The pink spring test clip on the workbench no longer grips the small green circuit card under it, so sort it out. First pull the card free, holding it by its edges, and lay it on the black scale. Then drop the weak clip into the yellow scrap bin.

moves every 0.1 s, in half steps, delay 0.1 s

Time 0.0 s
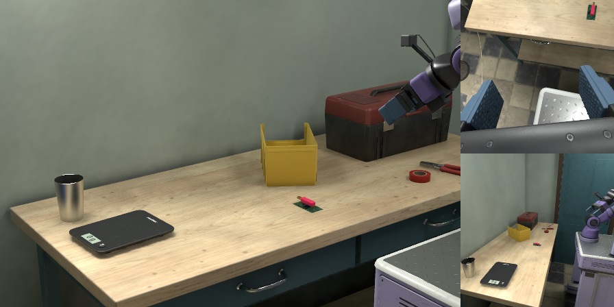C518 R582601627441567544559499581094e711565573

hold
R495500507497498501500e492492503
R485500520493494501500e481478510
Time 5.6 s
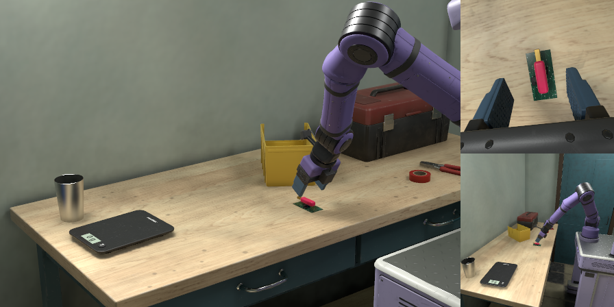C518 R548683733471587541582500557066e569566640

R502532505
R503534503
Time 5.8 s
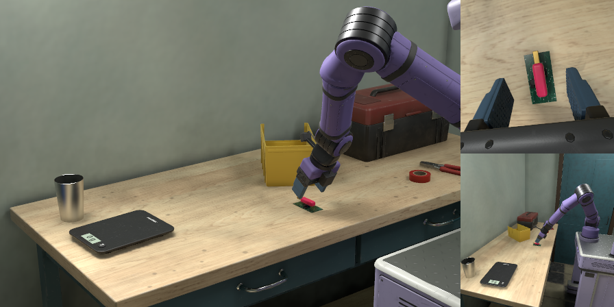C518 R548686733471587541582500557066e568568640

R502528501
R502518501
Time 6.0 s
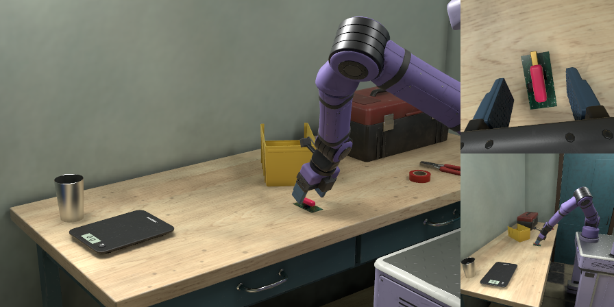C518 R548691734471587541582500557066e563575639

R503512499
R501506498
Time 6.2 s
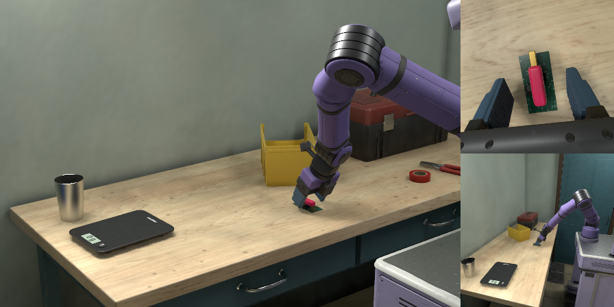C518 R548692734471587541582500557066e563576639

R501502498
hold
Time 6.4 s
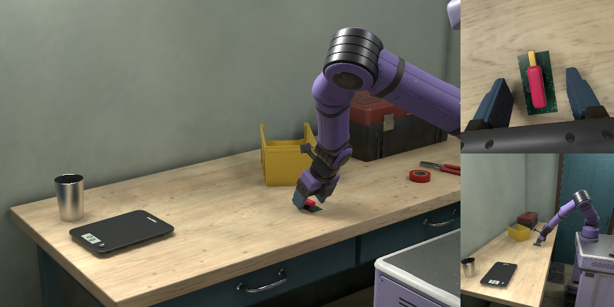C518 R548693734471587541582500557066e562577639

R503498499500500500460
R503498499500500500460
R502498501500500500460
hold
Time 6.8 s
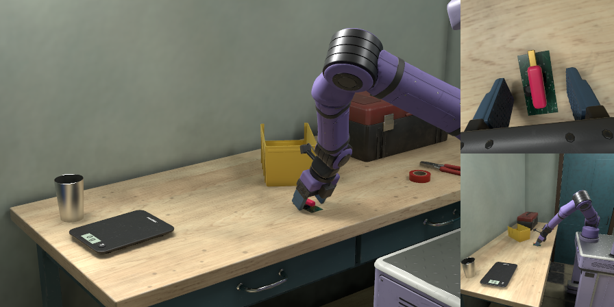C518 R548693734471587541582500557066e562577639

hold
R501498498500500500460
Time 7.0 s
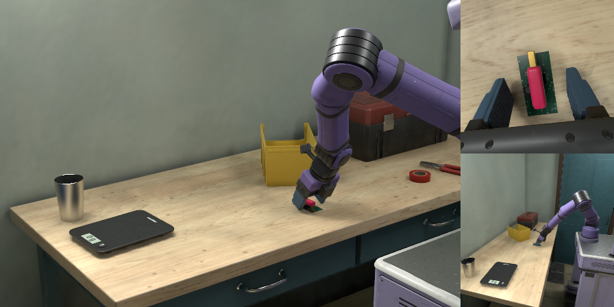C518 R548693734471587541582500557063e562577639

R501498498500500500460
hold
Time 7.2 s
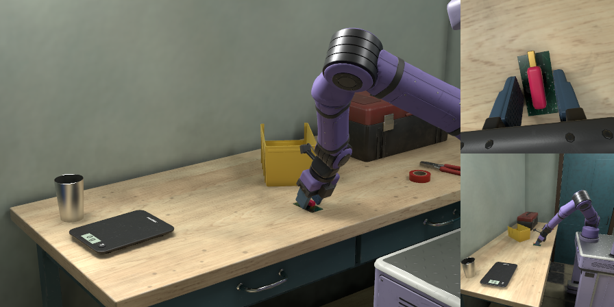C518 R548693734471587541582500557039e562577639

hold
hold
R503492499490500494500
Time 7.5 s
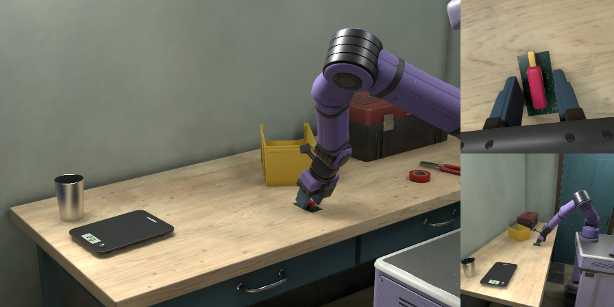C518 R548693734471587541582500557039e562577639

R501486498481500488500e531436567
R500484500476498484500e525452555
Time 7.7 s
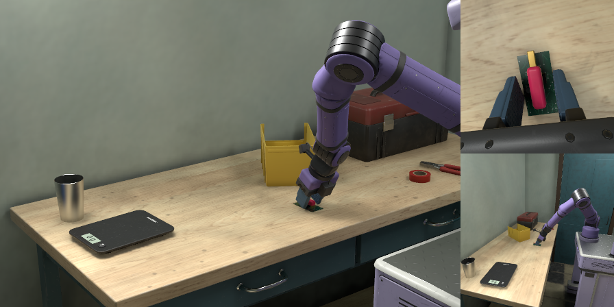C518 R548692734474589537582500557039e564574642

R500486500476498484500e507488525
R503486497474500483500e493510506
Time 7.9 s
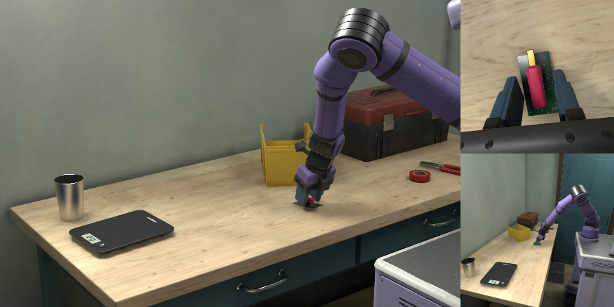C518 R547691734480594528581500558039e566568648

R506488491472500480500
R512488486473500481500
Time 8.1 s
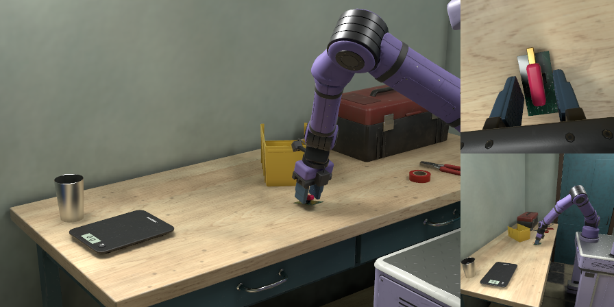C518 R548690733486597519581500558039e566569649

R521490476480502485500
R528494464488500493500
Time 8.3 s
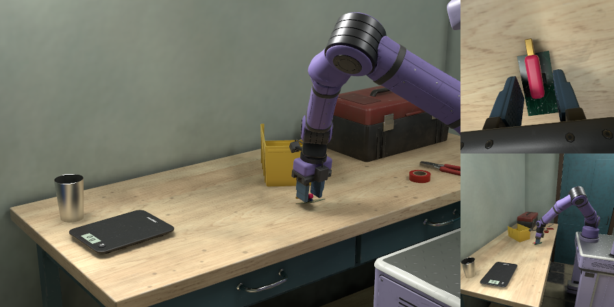C518 R549689732493599510582500558039e565571649

R532496453
R535498452498500499500e519476475
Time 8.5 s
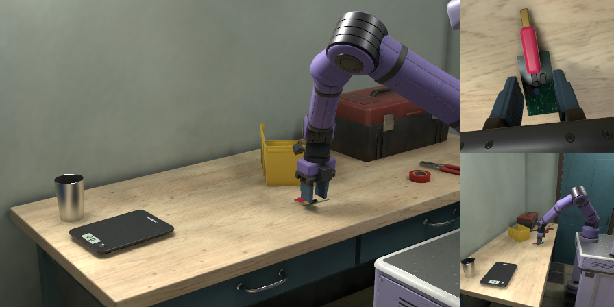C518 R553689728495600506582500558039e565570648

R531498456e517478479
R524492467e516480481
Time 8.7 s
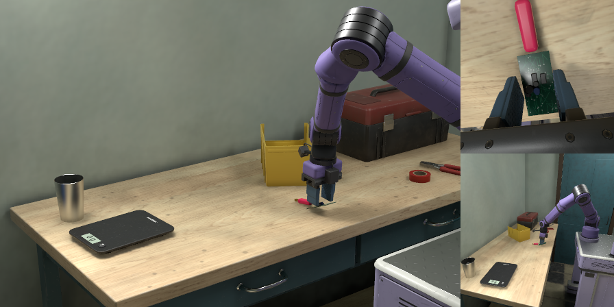C518 R556688722496600506582500558039e567567645

R515480480504500502500e518478482
R508472490506500502500
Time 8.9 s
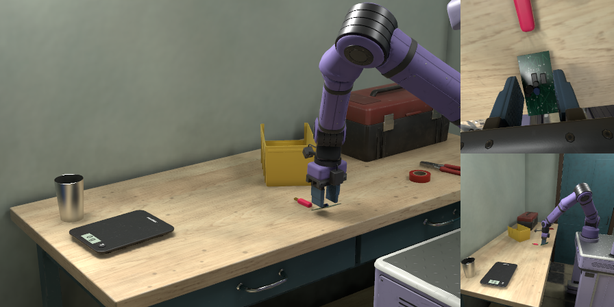C518 R558687719495600507582500558039e570564642

R505470493505500504500
R503476499505500504500
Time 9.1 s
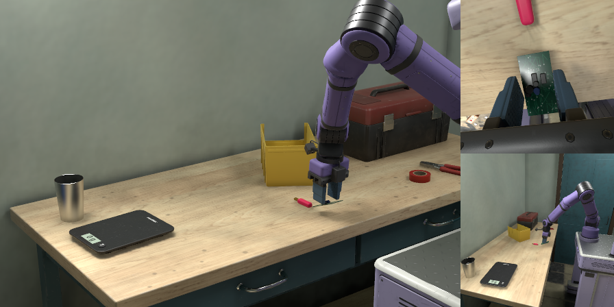C518 R559684718494600508582500558039e571563641

R503488499
hold
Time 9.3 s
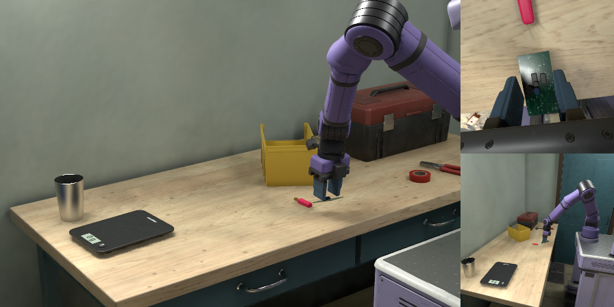C518 R559682718493599510582500558039e573560639

hold
R486492497502498501500
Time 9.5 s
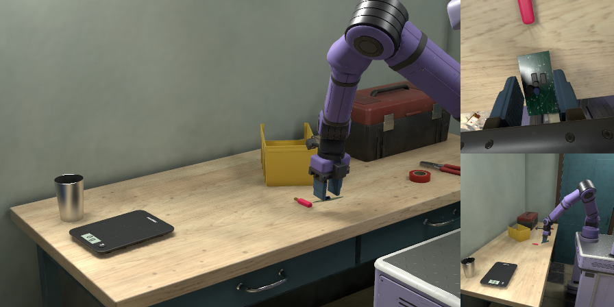C518 R559682718493599510582500558039e573560639

R468484493503498503500
R444482488505496504500
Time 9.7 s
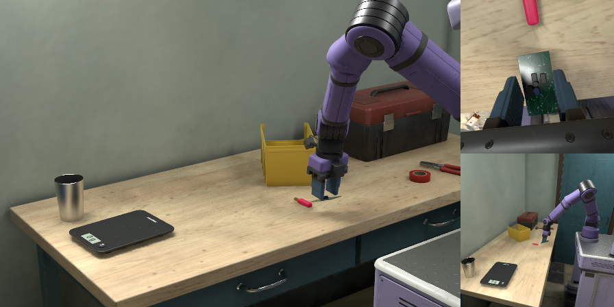C518 R555681718492599511581500558039e574560637

R422484485506492507500e498510473
R404486480508490507500e494516472
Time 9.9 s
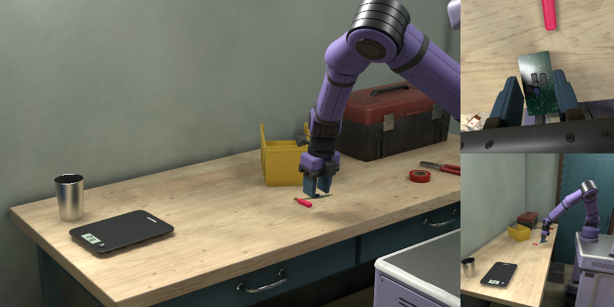C518 R547679716490599513579501561039e573562634

R398488480510490508500e491522470
R396488479509490510500
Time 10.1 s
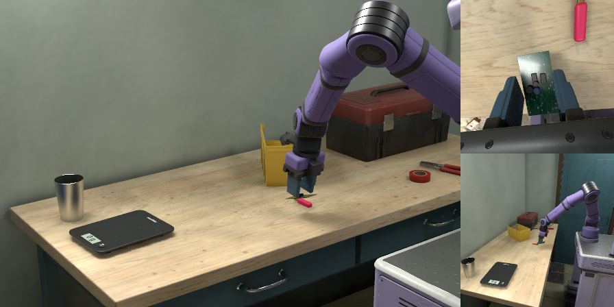C518 R536678714487598515577501564039e572564630

R394490479507490509500
R395492481507492509500
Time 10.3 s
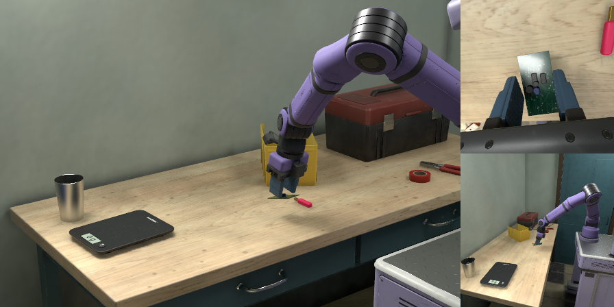C518 R524677712483597517575501566039e570568627

R395492481509492510500e482534482
R398492480509490510500e481534488
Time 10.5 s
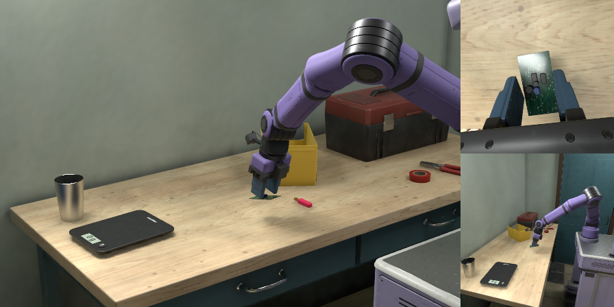C518 R515677710480596519573501568039e569570626

R396494479507490509500e479540489
R396496479508490507500e475544492
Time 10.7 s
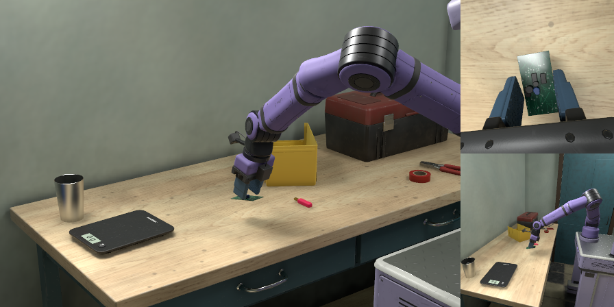C518 R503676708477595521570502571039e567574624

R396496479510490508500
R398498480509490510500
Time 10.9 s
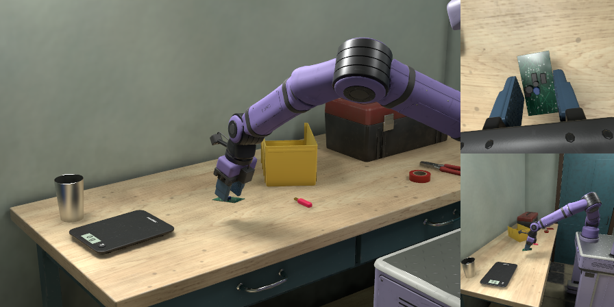C518 R492676706474594523568501574039e565579623

R395500481507490509500
R397500482507492509500e474552511
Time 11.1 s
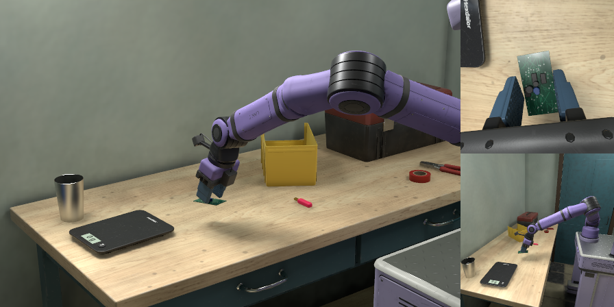C518 R480676703470592525565501576039e562585622

R398502480507490509500
R396504479507490509500
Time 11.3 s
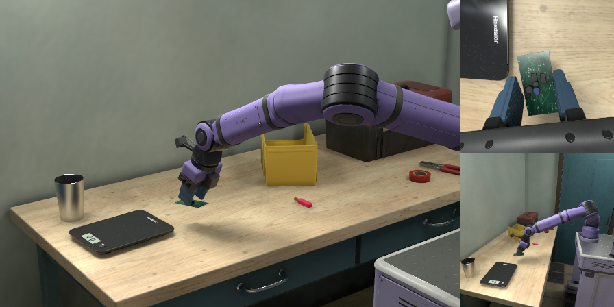C518 R465677700465590526561501579039e557595624

R397508482507492509500
R399512483507492509500e471574534
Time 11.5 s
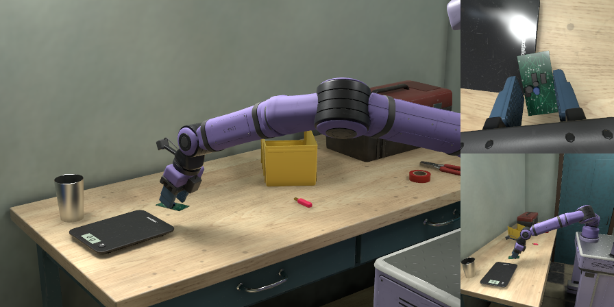C518 R454678698462588528559500581039e554603626

R401518483506494507500e470578546
R414524484
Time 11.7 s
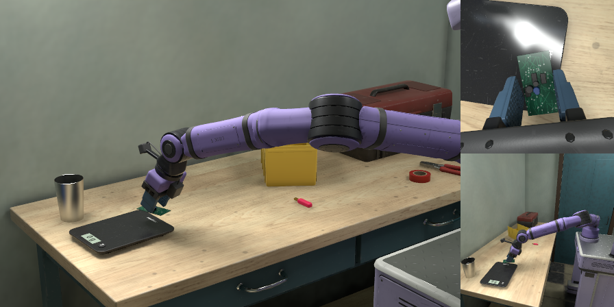C518 R446680697460587529557500582039e552607628

R428530486
R455528493
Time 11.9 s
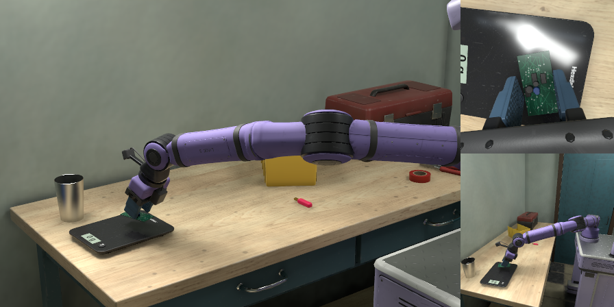C518 R436683695460587529557499582039e549617634

R476524497
R490516498
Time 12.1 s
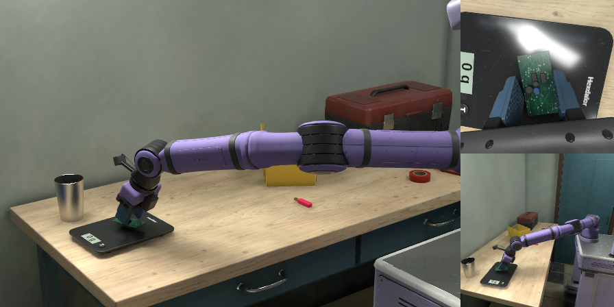C518 R432686694459587529557499582039e548624639

R497512501499500502515e499504513
hold
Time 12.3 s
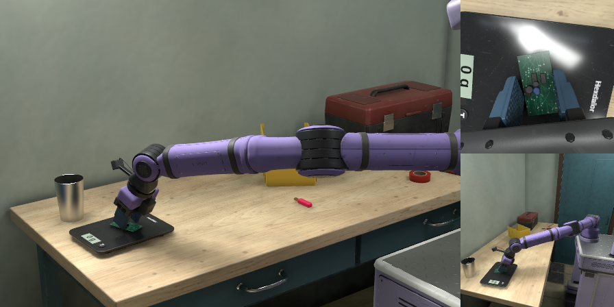C518 R431688694459587529557500582039e547627641

hold
hold
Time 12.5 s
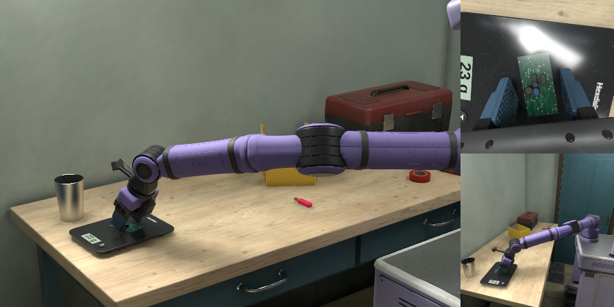C518 R431689694459586529557500582054e547626642

hold
hold
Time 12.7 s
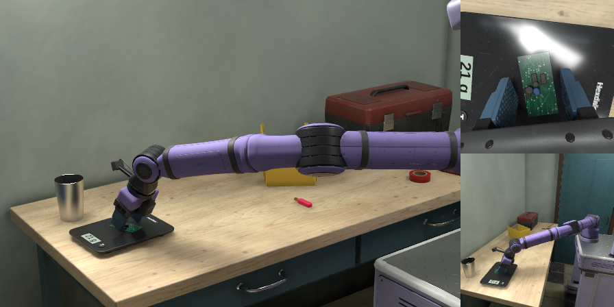C518 R431689694459586529557500582054e547626642

hold
R506486500
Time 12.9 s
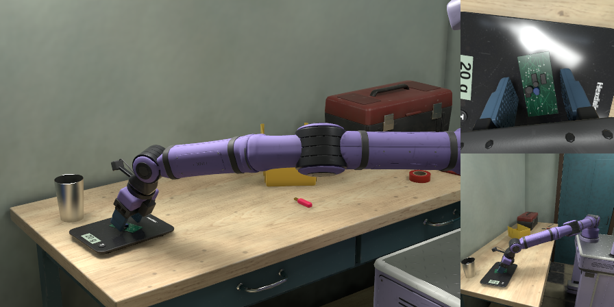C518 R431689694459586529557500582054e547626642

R512474503
R527462509
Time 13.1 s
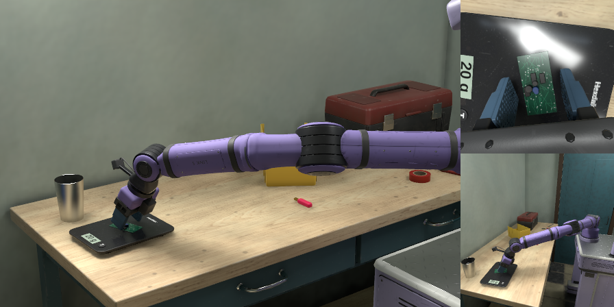C518 R432686694458586529557500582054e547624640

R545458516
R567454527500502500500
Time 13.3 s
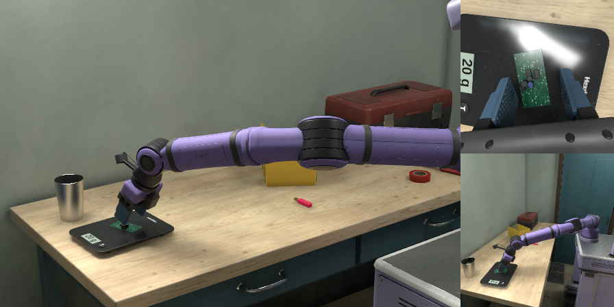C518 R436682696458586529557500582054e549617636

R583460534501504498500e523416460
R595468537501508498500e526416467
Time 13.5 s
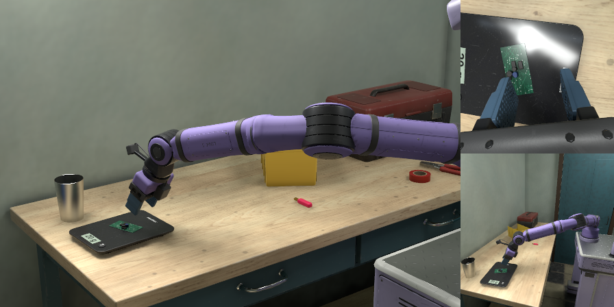C518 R445678700459586529558500581054e551608632

R601474539500510500500
R597482537500508500500
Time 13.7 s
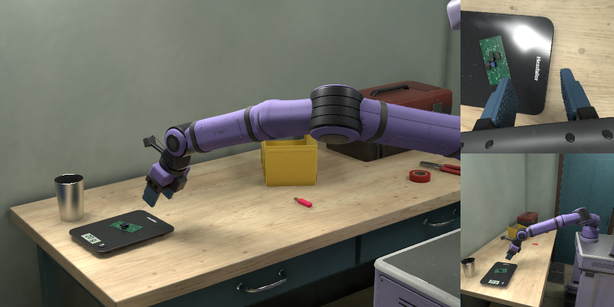C518 R453676703460586530560500580054e553603630

R598484540501510498500
R600486541501510498500e526438495
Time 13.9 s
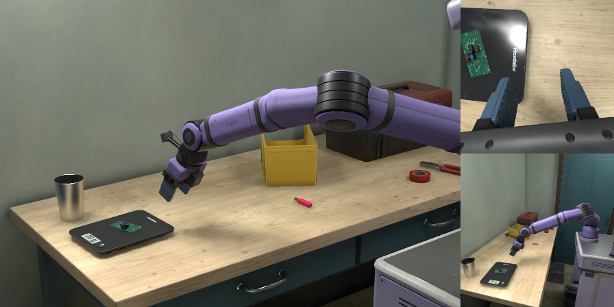C518 R465674708461586532563500577054e557593627

R600488541500510500500e526436506
R602492541500510500500e526440511
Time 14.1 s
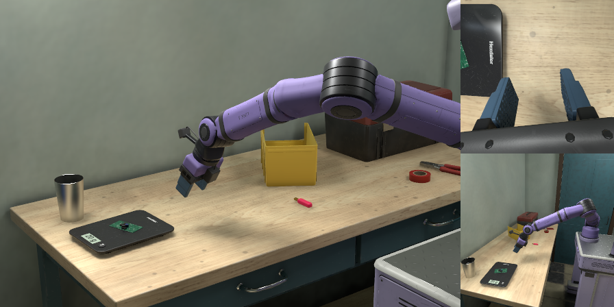C518 R473673712462586533565500576054e559589627

R601496539501510498500e524446514
R600496541501510498500e524446521
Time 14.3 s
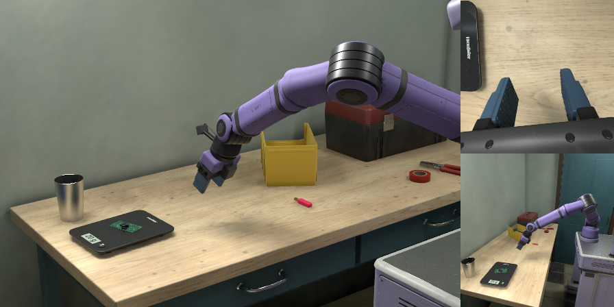C518 R484673716463586534568500573054e562582628

R598496540500510500500e524448527
R598498540500510500500e525450534
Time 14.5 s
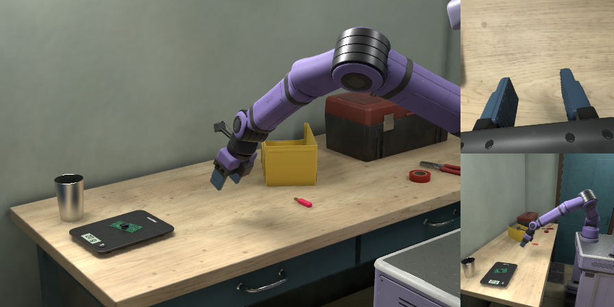C518 R495673720464586536571500571054e565575630

R601500539499508497500e520462525
R599502538499508497500e514474519
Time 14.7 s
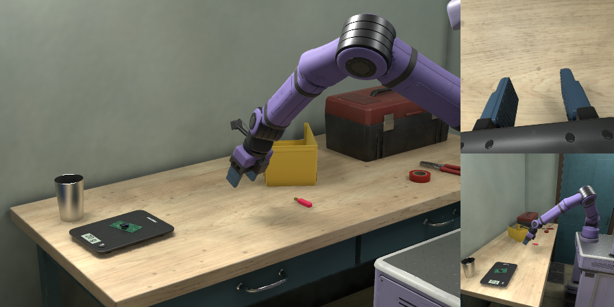C518 R505673725465586537573500568054e568569634

R597504537500510500500e513476521
R601506539500510500500e504490510
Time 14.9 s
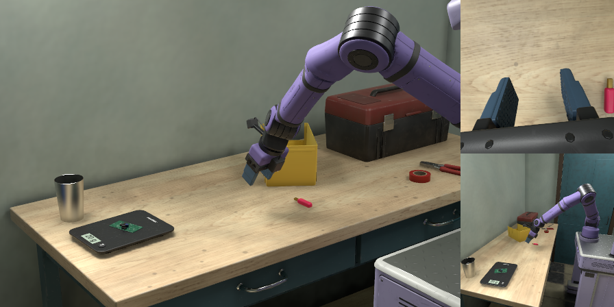C518 R516673729467586538575500566054e569566636

R601506539501510498500e498500510
R592510535501510498500
